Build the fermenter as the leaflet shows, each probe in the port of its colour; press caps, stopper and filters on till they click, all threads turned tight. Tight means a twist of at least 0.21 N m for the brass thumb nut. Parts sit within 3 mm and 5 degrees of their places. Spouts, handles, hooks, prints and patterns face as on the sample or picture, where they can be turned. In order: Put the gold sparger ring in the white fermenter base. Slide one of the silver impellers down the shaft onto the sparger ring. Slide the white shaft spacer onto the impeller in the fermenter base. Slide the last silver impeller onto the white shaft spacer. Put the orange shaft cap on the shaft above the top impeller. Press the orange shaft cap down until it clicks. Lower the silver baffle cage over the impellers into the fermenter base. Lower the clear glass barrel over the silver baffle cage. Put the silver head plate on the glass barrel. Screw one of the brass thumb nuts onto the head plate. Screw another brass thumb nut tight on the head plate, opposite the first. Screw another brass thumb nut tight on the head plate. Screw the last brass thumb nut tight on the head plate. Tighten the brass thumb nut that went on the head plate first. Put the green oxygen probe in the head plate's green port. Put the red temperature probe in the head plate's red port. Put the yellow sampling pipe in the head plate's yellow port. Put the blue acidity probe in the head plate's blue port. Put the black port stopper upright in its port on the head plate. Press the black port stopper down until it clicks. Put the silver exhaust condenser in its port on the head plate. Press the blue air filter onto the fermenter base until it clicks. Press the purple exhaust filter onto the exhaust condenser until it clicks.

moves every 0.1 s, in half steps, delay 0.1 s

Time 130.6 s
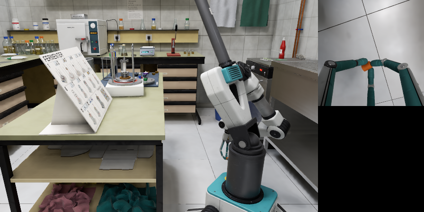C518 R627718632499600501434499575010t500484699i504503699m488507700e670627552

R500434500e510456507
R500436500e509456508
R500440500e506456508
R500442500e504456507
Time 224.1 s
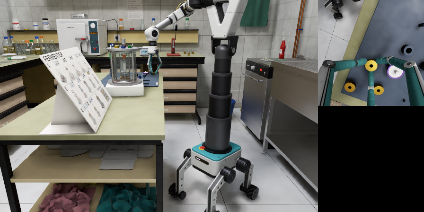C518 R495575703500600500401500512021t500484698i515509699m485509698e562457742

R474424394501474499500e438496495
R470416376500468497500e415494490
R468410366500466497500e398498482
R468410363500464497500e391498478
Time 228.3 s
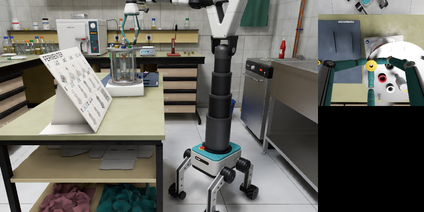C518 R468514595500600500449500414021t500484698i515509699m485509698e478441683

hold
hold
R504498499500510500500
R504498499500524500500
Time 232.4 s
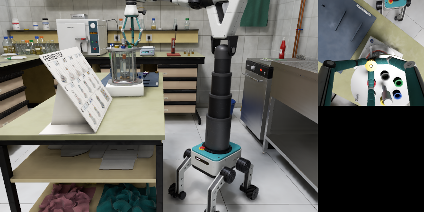C518 R468516595500600500505500400023t500483698i515509699m484510699e478438683

Rt500499500i501500500m499500500
Rt500499500i501501500m499501500
Rt500498500i501501500m499501500
Rt500498500i502501500m499501500
Rt500497500i502501500m498501500
Rt500498500i502501500
R503498500500498500500t500498500i502501500
R503498500500490500500t500498500i502501500
R503498500500476500500t500498501m499501501
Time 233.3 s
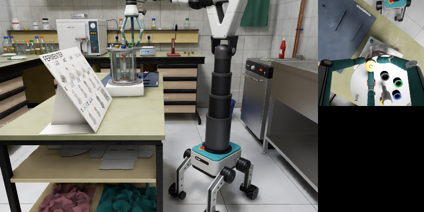C518 R468516595500600500506500400031t500478698i519511699m480512699e478438683

R503496500500450500500t500498501i502501501
R503496500500424500500e503498508
R503496500499396501500
R503496500499376501500
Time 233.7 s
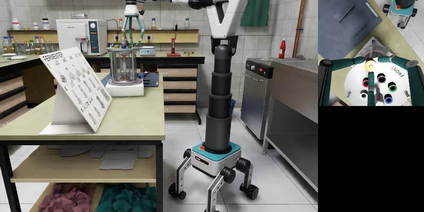C518 R468516595500600500534500406035t500476699i521513700m479512700e478439683

R504498499499362501500
R503498500501356501500
R503498500501352501500e502504507
R503496500500352500500
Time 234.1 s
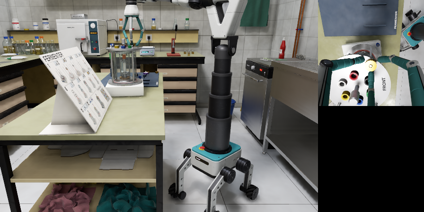C518 R468516595500600500589500455036t500476699i521513700m479512700e478439683

R504496499500352500500
R504498499500352500500
R503498500500352500500e501502504
R503498500500352500500
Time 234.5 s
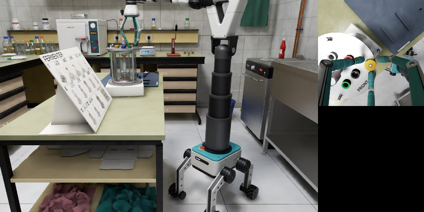C518 R468516595500600500593500536036t500476699i521513700m479512700e478440683

R503496500500352500500
R504496499499352501500
R503496500499354501500e503502506
R504498499500354500500
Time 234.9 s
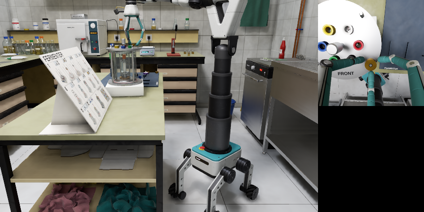C518 R468515595500600500537500593036t500476699i521513700m479512700e478440683

R503498500500354500500
R504498499500352500500
R501498499500352500500
R503498500500352500500e501504504
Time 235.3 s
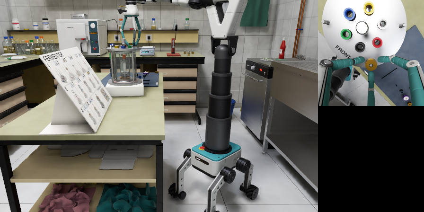C518 R468515595500600500457500591036t500476699i521513700m479512700e478440683

R503496500500352500500
R504496499500352500500
R504496499500352500500
R503498497500352500500e502502507
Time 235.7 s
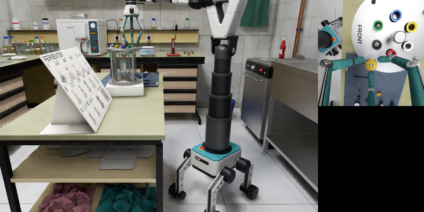C518 R468515595500600500405500530036t500476699i521513700m479512700e478441683

R503498500500352500500
R503496500500356500500
R503496500500368500500
R503498500500386500500
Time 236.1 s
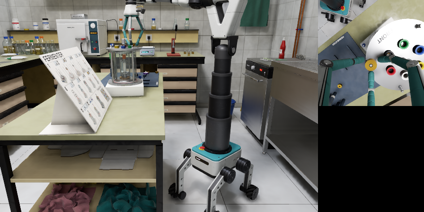C518 R468515595500600500413500451036t500476699i521513700m479512700e478441682

R503498500500414500500e503500508
R503498500500440500500t500502500i497498500m503498500
R504496499500466500500t500505500i495497500m505497500
Ri495497500
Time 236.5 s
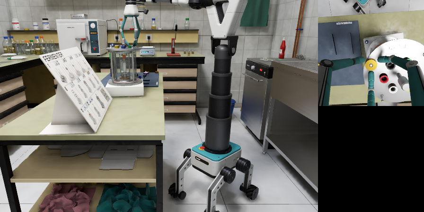C518 R468515595500600500445500416033t500477699i520512700m481512700e478441683

Rt500505500i495497500m505497500
R503498500t500501500i498498499m502498499
Rt500506498i492495497m508495497
Rt500510496i486492494m514492494
Rt500513495i483490493m517490493
R503498500500502500500t500512496
R503496500500510500500t500511497i485491495m515491495
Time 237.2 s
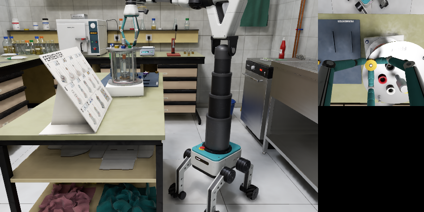C518 R468515595500600500449500414022t500482698i515509699m485509699e478441683

R503496500500524500500
R504496499500550500500i485491494
R504498499500576500500
R504498499501604501500
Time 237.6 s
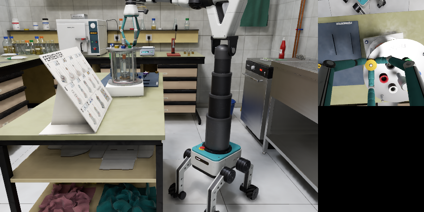C518 R468515595500600500440500420022t500482699i516508699m486509699e478441683

R504498499501626501500i484493494e501496504
R504496499501638501500
R503496500500646500500
R503498500500646500500
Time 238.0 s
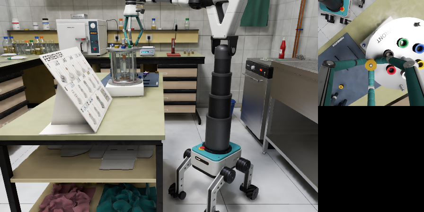C518 R468515595500600501404500472022t500482699i515508699m485509699e478441682

R503498500499648501500e504496510
R503498500500648500500
R504496499500648500500
R504498499500648500500
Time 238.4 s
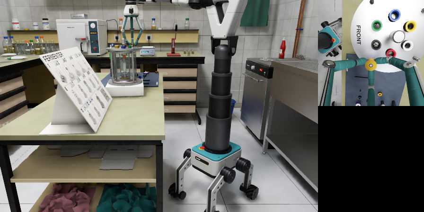C518 R468515595500600500414500551022t500482699i515509699m485509699e478440682

R503498500500648500500
R503498500501648501500m515489494e501500504
R503498500501648501500
R504498499501648501500
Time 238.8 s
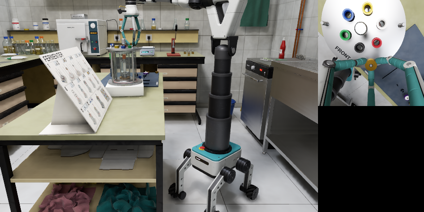C518 R468515595501600500479500598022t500482699i515509699m485509699e478441683

R504498499500648500500e503496506
R504498499499648501500
R503496500499648501500
R504496499500648500500
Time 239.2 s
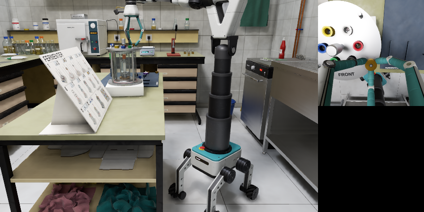C518 R468516595501600500558500582022t500483699i515509699m485509699e478440683

R503498500500648500500e503496506
R503498500500648500500
R504498499500648500500
R504498499500648500500
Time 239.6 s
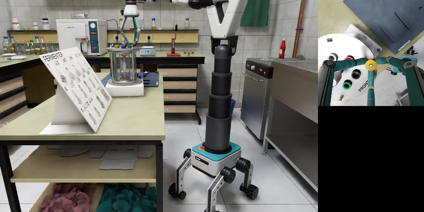C518 R468516595500600499599500513022t500483699i515509699m485509699e478439683

R503498500500648500500e501498501
R503498500500648500500
R503498500500644500500
R503498500500632500500
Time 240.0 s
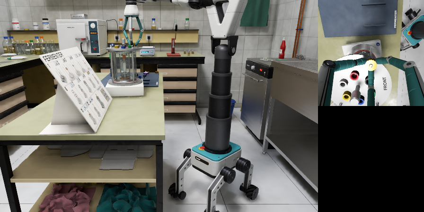C518 R468516595500600500577500436022t500482699i515509699m485509699e478439683

R503498500500614500500
R503498500501586499500e501496501
R503498500500560500500
R503496500500534500500
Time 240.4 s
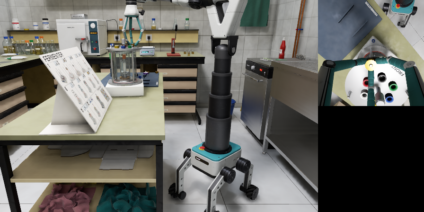C518 R468516595500600500520500402022t500483699i515509699m485509699e478439683

hold
hold
hold
hold
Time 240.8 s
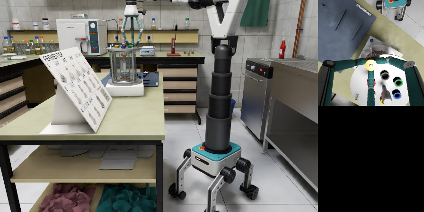C518 R468516595500600500506500400022t500483699i515509699m485509699e478438683

R503498500t500505498i492496497m508495497
Rt500499500i500500501m501500500
Ri501500500m499500500
Rt500499500i501501500m498501500
Rt500498500i501501499m498501500
Rt500497500i502501500m498501500
Rt500497500i503502500m497501500
Rm497502500
Rt500499500i502501500
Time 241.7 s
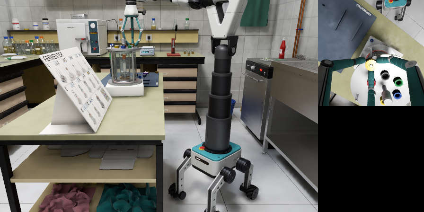C518 R468516595500600500506500400030t500478699i518511699m482511700e478438683

Rt500499501
R504496499500494500500t500499501i501500500m499500500
R504496499500484500500t500499501
R504496499500464500500t500499500
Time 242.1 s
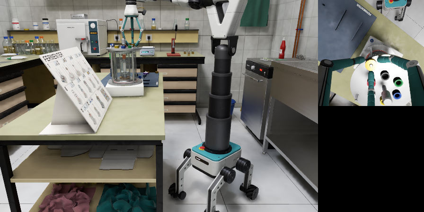C518 R468516595500600500507500400035t500476700i520512699m479512700e478438683

R503498500500438500500
R503498500500410500500
R503498500500384500500
R503498500500368500500e501502504
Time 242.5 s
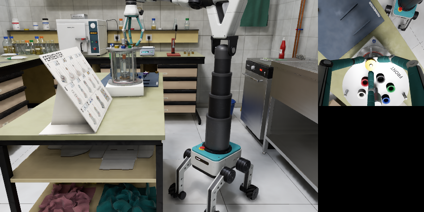C518 R468516595500600500541500409035t500476700i521512699m479512700e478439683

R504498499500358500500
R504498499500354500500
R504498499499352501500
R503498500499352501500e503506508
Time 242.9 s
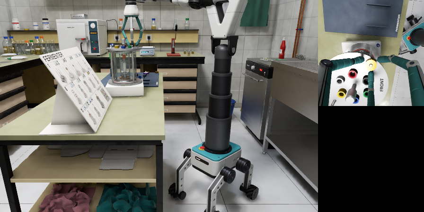C518 R468516595500600500594500465035t500476699i521512699m479512700e478439683

R503496500499352501500
R503496500500352500500
R503496500500352500500
R503498500500354500500e501502504
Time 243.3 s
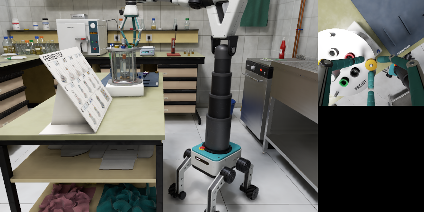C518 R468516595500600500589500545035t500476699i521512699m479512700e478440683

R503498500500354500500
R504498499499354501500
R504498499499352501500
R503498500499352501500e503502506
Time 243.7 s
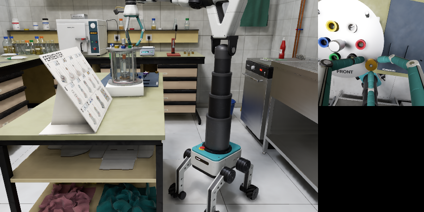C518 R468516595500600500528500596035t500476699i521512699m479512700e478440683

R504498501500352500500
R503496500500352500500
R504496499500352500500
R503498500500352500500
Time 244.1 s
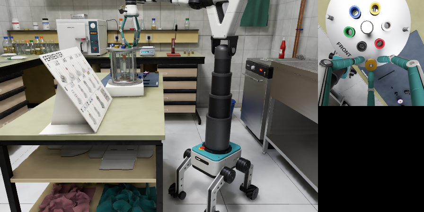C518 R468516595500600500448500586035t500476699i521512699m479512700e478440683

R503498500500352500500e501502504
R503498500500352500500
R504496499500352500500
R504496499500352500500
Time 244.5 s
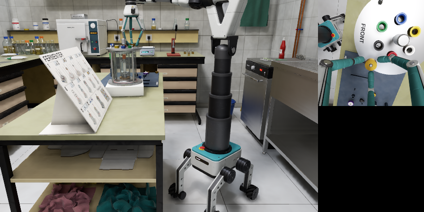C518 R468516595500600500402500520035t500476699i521512699m479512700e478441682

R504498499500354500500e502506507
R503498500500362500500
R503498500500376500500
R503496500500400500500
